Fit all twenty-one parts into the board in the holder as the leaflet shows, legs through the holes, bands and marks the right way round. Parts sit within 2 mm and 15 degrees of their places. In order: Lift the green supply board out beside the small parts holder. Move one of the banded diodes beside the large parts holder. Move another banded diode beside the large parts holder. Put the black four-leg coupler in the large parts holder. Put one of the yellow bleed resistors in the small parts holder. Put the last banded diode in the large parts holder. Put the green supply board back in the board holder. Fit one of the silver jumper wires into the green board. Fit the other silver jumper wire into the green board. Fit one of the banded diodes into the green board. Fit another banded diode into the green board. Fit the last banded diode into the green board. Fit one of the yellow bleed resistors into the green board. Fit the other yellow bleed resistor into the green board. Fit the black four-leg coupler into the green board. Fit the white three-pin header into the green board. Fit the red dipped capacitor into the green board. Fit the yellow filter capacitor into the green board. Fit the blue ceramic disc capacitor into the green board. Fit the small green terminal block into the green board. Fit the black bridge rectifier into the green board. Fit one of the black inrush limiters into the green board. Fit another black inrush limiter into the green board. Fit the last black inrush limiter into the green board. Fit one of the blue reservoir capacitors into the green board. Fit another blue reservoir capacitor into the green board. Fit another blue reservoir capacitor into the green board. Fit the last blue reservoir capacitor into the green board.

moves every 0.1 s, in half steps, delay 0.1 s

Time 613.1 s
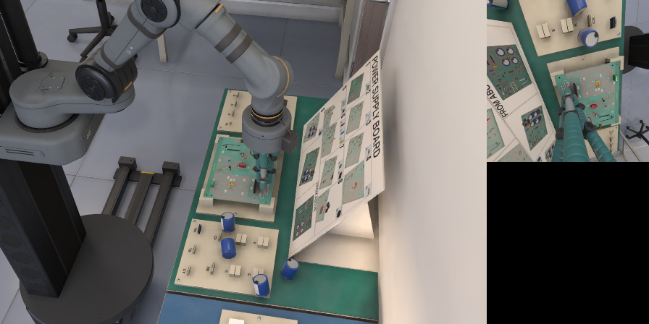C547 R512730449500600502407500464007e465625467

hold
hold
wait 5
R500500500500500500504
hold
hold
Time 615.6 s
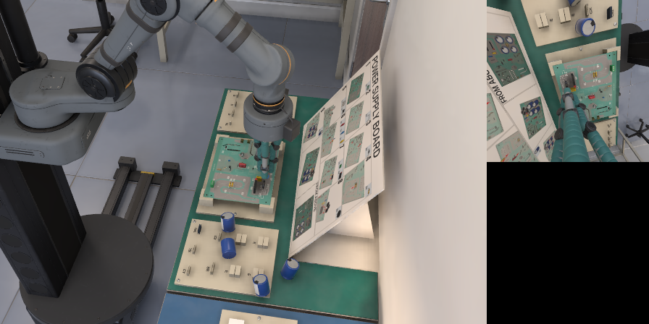C547 R513726456500600502407500464012e464624472

R515500593
R518500599
R518500601
R518502601
R518500601
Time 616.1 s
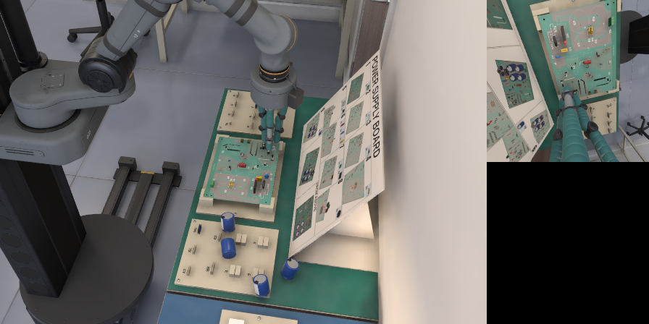C547 R517726481499600500407500464018e466624487

R517500597
R514500591
R514500585500500498500
R512502575
R513502567
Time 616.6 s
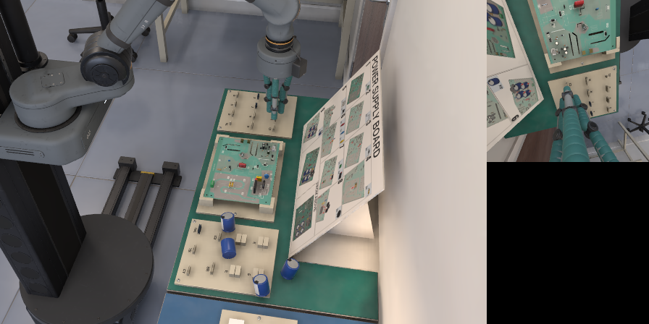C547 R520727507500600500407500464018e468626502

R512502557
R509506547
R507514533
R505520522
R501520510
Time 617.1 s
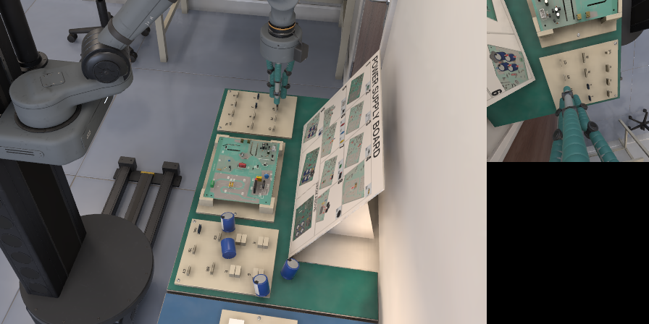C547 R523728522500600500407500464018e470630510

R500516502
hold
hold
hold
hold
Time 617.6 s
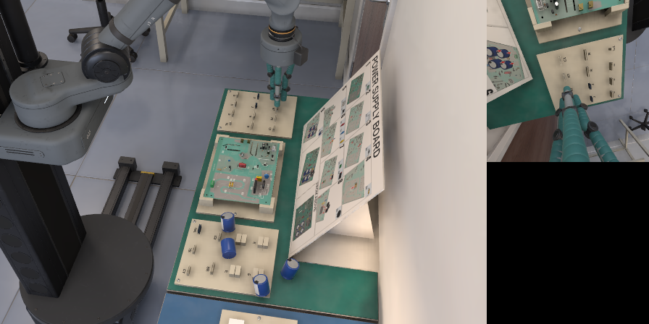C547 R523732523500600500407500464018e471631511

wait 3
R500504498
R497508496
R498508498
R500504500498500500500
R500502500
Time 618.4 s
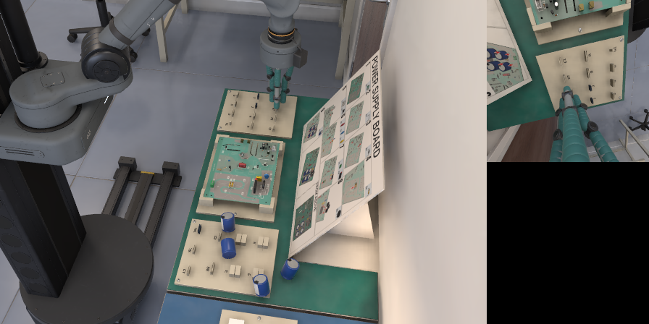C547 R523733523500600500407500464018e471631511

hold
hold
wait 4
R500500500504500499500
R500500500506500499488
hold
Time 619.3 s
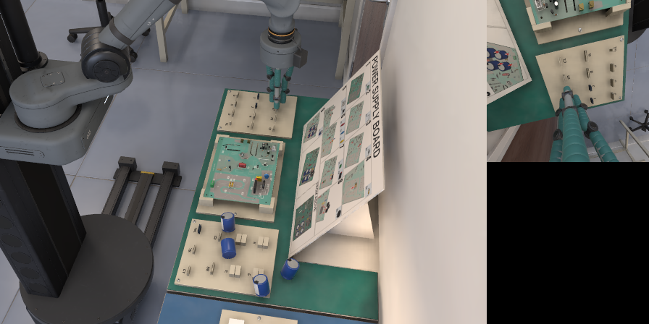C547 R523733523500600500407500464018e471631511

R500500500
hold
hold
hold
hold
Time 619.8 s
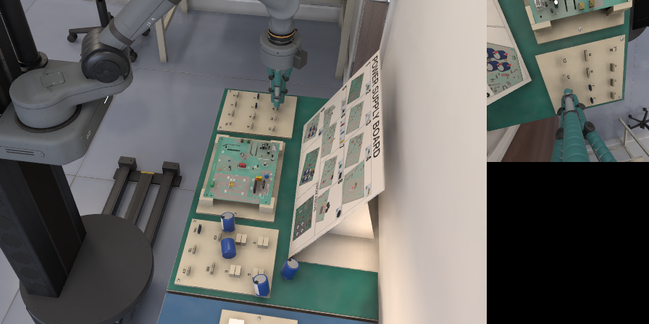C547 R523733523500600502407501464007e471631511

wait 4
R500498500
R500494500
R500494500
R500494500
R500492500
R500484500
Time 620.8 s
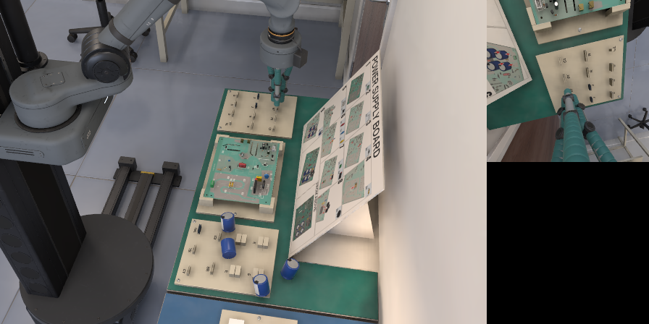C547 R523732523500600502407501464007e471631510

R500474498
R499464490
R497458476
R493466452
R490480429
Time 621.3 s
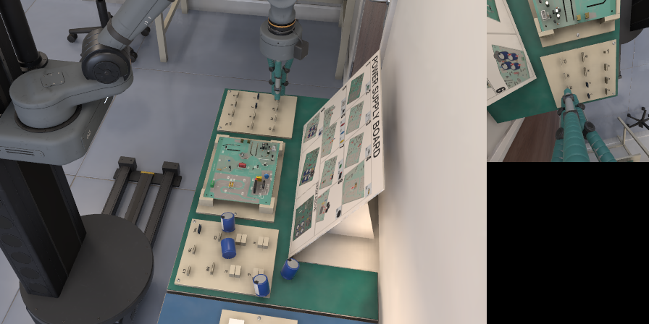C547 R522724520501600502407501464007e468627508

R486492411
R485498403
R484500401
R484500401
R486500399
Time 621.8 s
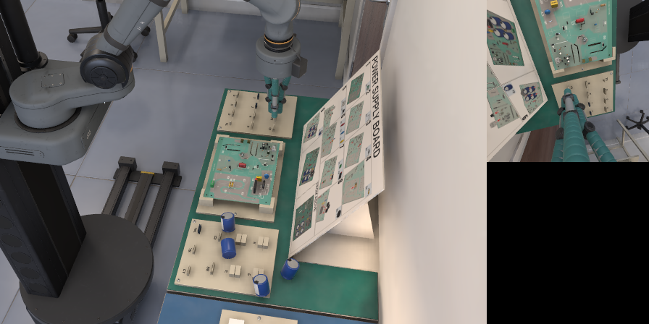C547 R519721497501600502407501464007e465623495

R486500399498500500500
R484500401
R485500405
R486500411
R489500417
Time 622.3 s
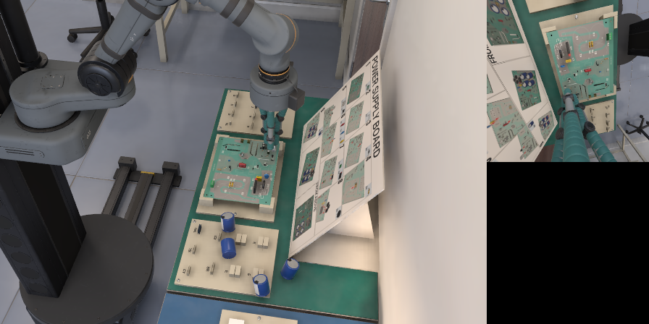C547 R516721469501600502407501464007e463622479

R490500425
R491502433
R490508445498502500500
R492516457
R497522476
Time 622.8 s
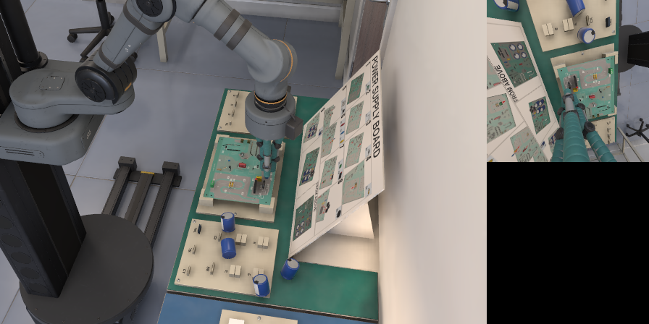C547 R513722449500600502407501465007e463623468

R501528492
R500524500
R500516502
R500508500
hold
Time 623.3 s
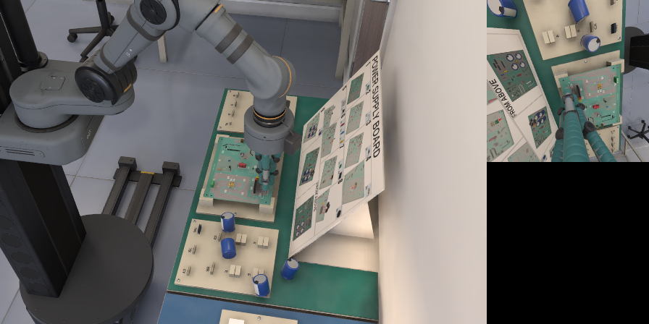C547 R513728446500600501406501465007e465625465

hold
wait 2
R500502500500498500500
R502506498
hold
hold
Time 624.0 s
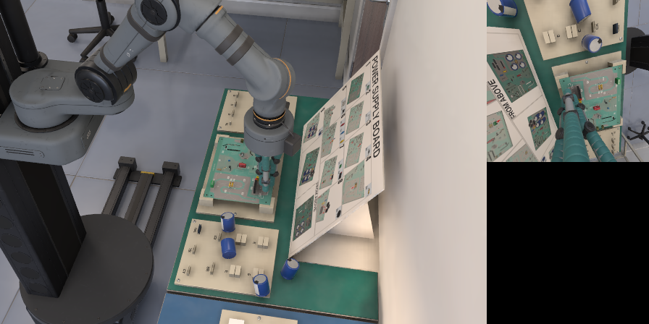C547 R513729446500600501407501464007e465625465

hold
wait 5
R500502500498500502500
hold
R500500500498498500500
R500500500
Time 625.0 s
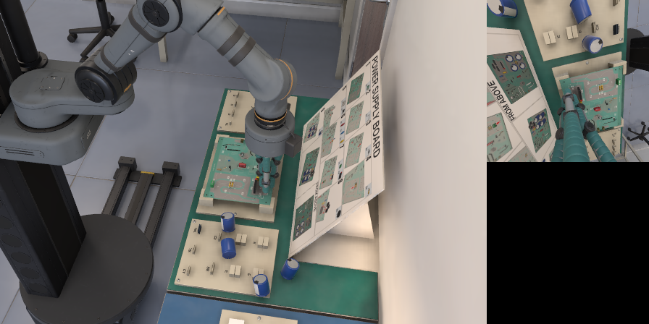C547 R513729446500600500407500464007e466626465

hold
hold
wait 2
R500502500
R500504500
hold
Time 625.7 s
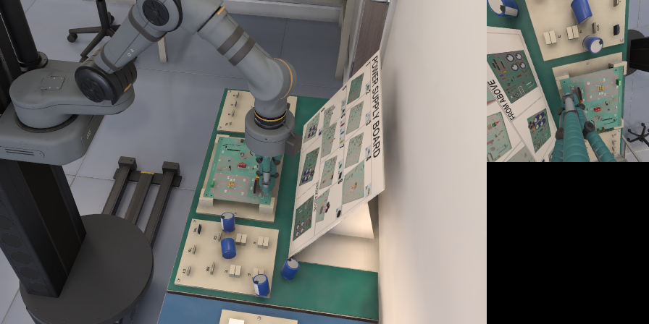C547 R513730446500600500407500463007e466626465

hold
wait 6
R500500500500500500504
hold
hold
hold
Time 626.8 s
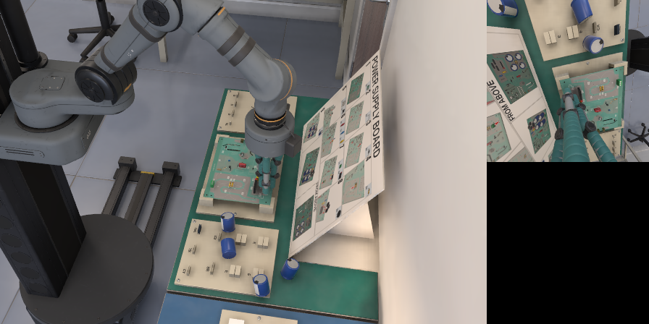C547 R513730446500600500407500463011e466626465

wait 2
R500498500
R500494500
R500492500
R500490500
R501488506
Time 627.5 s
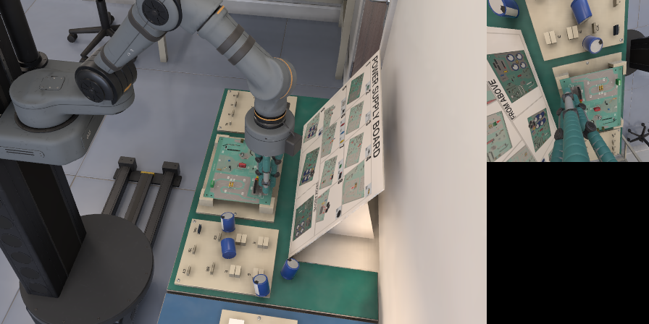C547 R513729446500600500407500463011e466626466

R502488516
R505492534
R507496552500502500506
R511500569
R513500583
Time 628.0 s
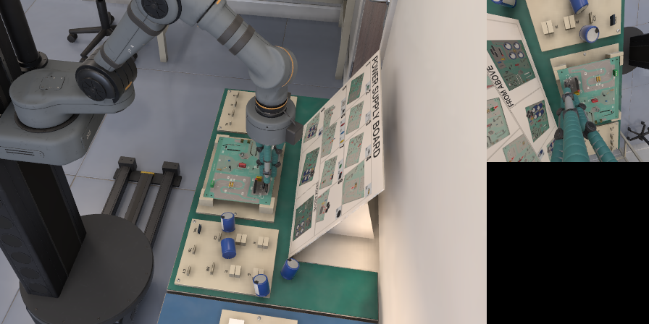C547 R514726453500600500407500464013e465624470

R513500595
R514500601
R516500603
R516500601
R516500603
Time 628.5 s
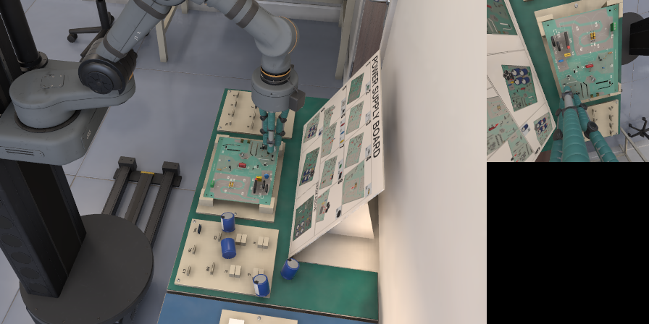C547 R517726479500600499407500464017e466624486

R516500603
R516500601
R516500599
R513500593
R514500587
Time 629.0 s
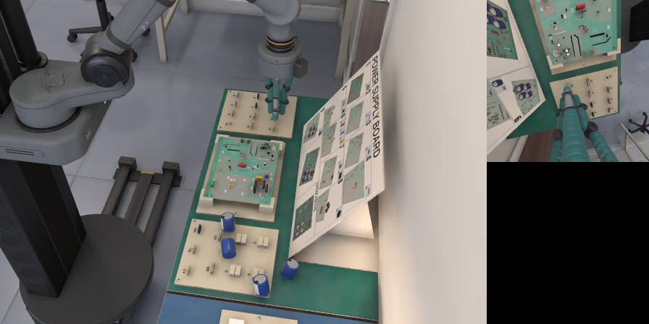C547 R521726507500600499407499464017e468626502

R513502577
R511502567
R508502559
R507506550
R507514535
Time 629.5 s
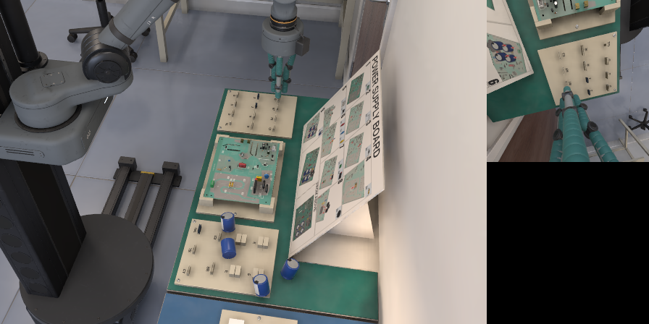C547 R523727527499600499407499464017e471631513

R503520522
R501520510
R500516502
hold
hold
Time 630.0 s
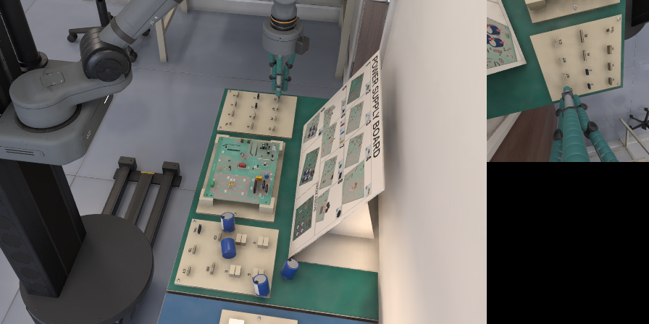C547 R524731533500600499407499464017e473634517

R500500500
hold
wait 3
R500504500502500500500
R500506498
R502508498
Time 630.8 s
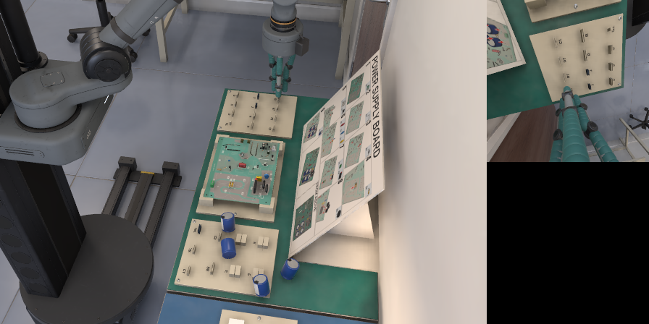C547 R524732533500600500407500464017e473634517

R500506500
hold
hold
R500500500
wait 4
R500500500500500500489
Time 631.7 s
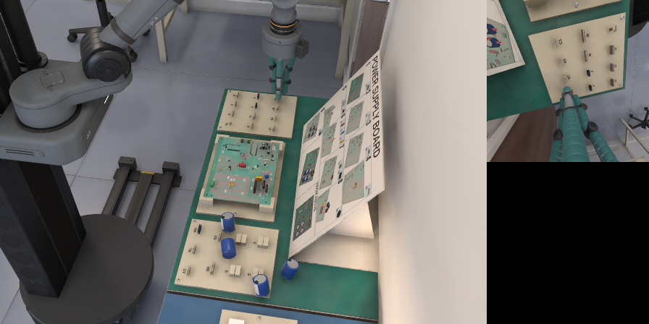C547 R524733533500600500407500464017e473634517

hold
hold
hold
hold
hold
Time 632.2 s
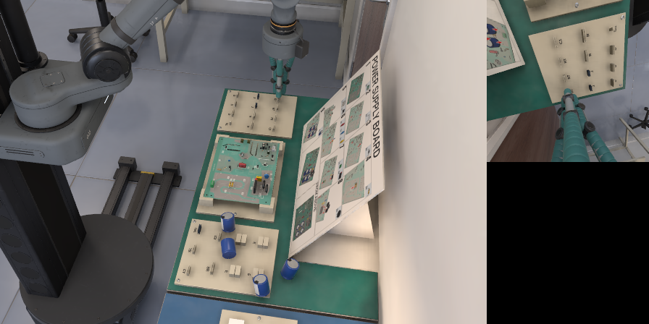C547 R524733533500600500407500464007e473634517

R500500500500500500497
hold
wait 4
R500498500
R500496500
R500494500
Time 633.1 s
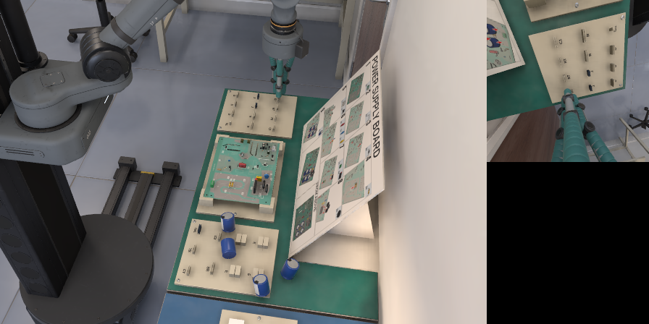C547 R524733533500600500407500464007e473634517

R500492500
R500490500
R500484500
R500476498
R498464488
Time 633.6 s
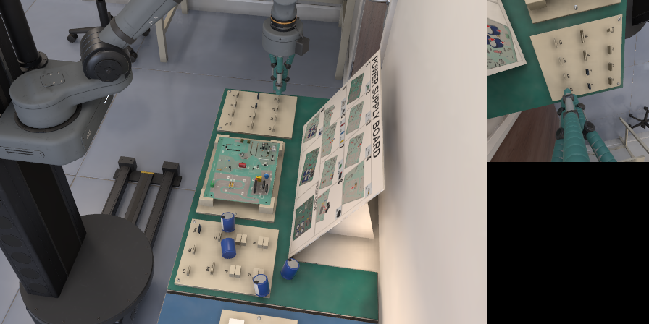C547 R524730533500600500407500464007e472633516

R494456475
R491466451
R488480427
R486492409
R482498401
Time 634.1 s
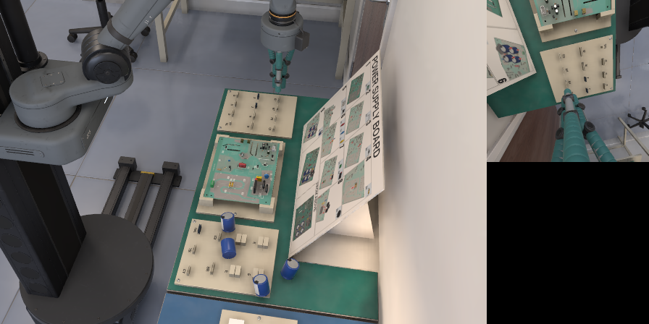C547 R523721522500600500407501464007e468628509

R480500400
R482500399
R482500398498500500500
R482500398
R482500399
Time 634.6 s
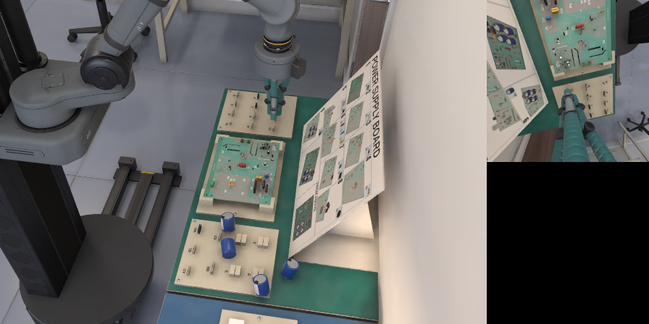C547 R519721494501600500407501464007e464622494

R482500399500500498500
R482500399
R483500403498500500500
R484500409
R485500417
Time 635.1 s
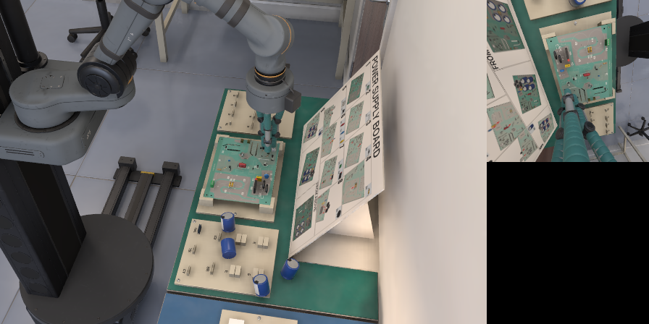C547 R514721467502600500407502464007e461621478

R485500423
R487502431
R490508445
R494514456
R496522474
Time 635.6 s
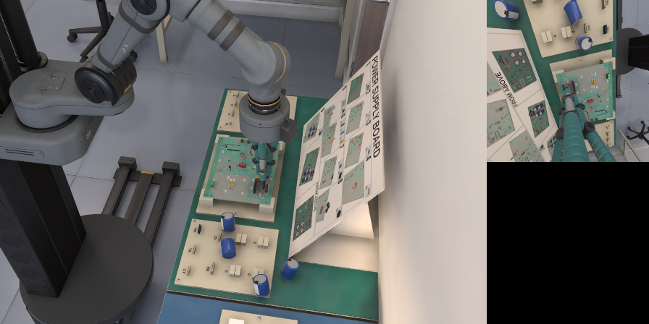C547 R511722447501600500407501464007e461622467

R499528490
R500524500
R500518502500500498500
hold
hold
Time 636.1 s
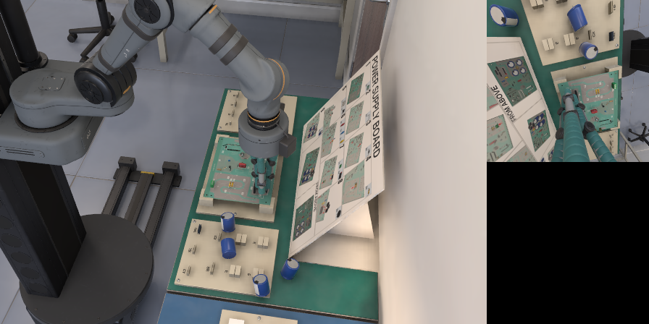C547 R511728443502600500407502464007e463624464

hold
hold
hold
R500504500
R502506500
R502506500
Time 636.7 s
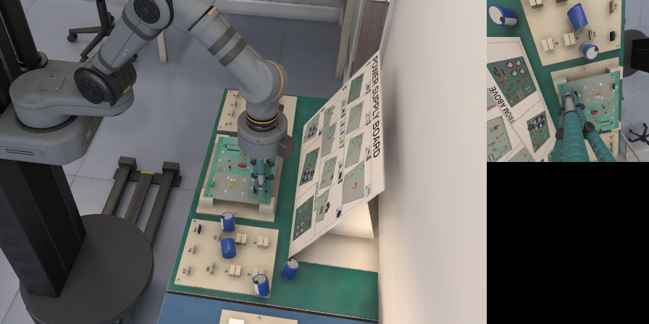C547 R511729443502600500407502464007e463624464

hold
hold
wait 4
R500500498498500502500
hold
R500500500498500502500
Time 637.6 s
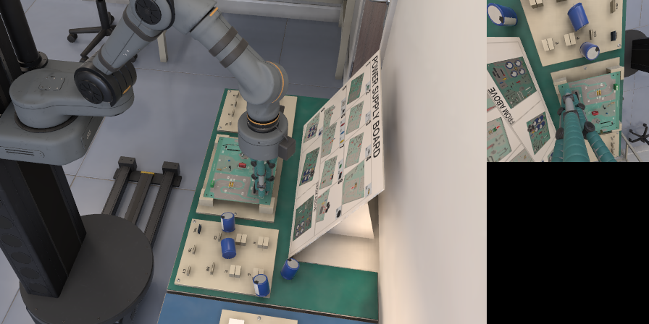C547 R511729443501600500407501464007e464624464

hold
hold
hold
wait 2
R500500500502500500500
hold
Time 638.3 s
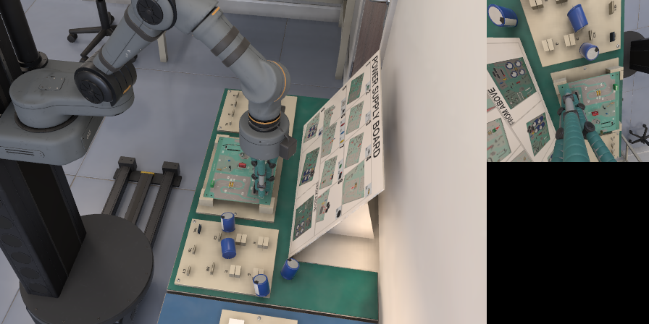C547 R511729443500600499407500464007e464624464

R500500500502500500500
hold
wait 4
R500502500
hold
R500502500502500500500
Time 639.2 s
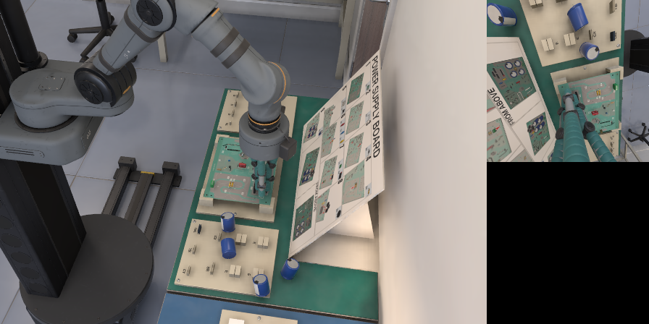C547 R511729443501600500407501464007e464625463

R500502500
R500504500
R500500500
hold
hold
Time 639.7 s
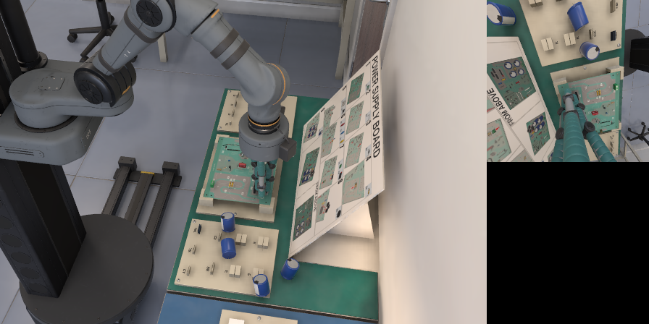C547 R511729443501600501407501464007e464625463

hold
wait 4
R500500500498500500500
hold
R500502500
hold
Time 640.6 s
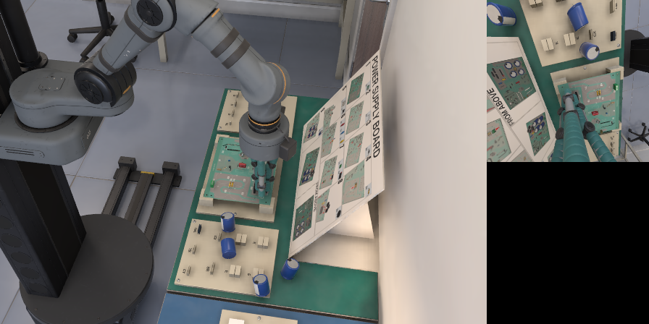C547 R511729443501600500407501464007e464625463

R500504500
hold
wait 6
R500500500500500500504
hold
hold
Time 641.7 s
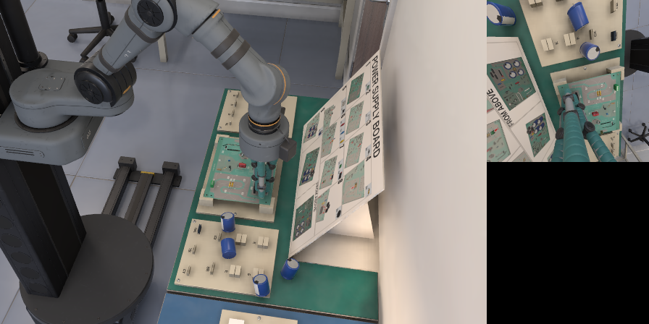C547 R511730443501600500407501464007e464625463

hold
hold
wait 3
R500498500
R500496500
R502492500
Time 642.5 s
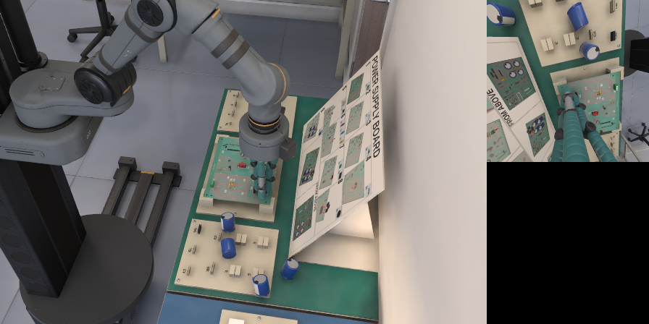C547 R511730443501600500407501464011e464625463

R500488500
R500484500
R498478498
R493480495496494499500
R488484489492488497500
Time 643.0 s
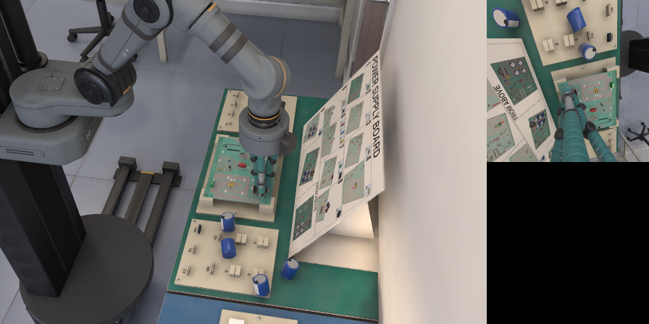C547 R510725443501600500407501464011e463623464

R477490483488482500500
R466492476486478500531
R458496471486476500500
R455498468484476500500
R455500468484478500500
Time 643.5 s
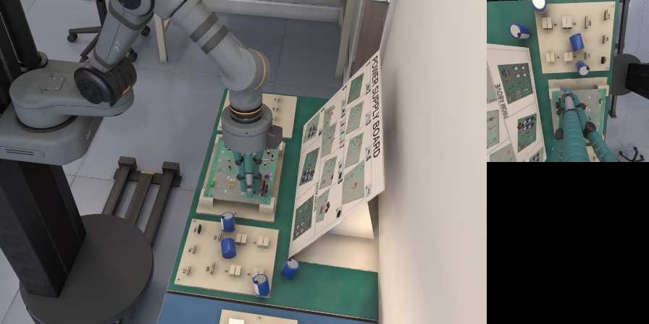C547 R502723436504599488416497446011e455619467

R460500471484480502500
R466502474486480502500
R471506480488482502500
R477510483488486504500
R486514488490490503500
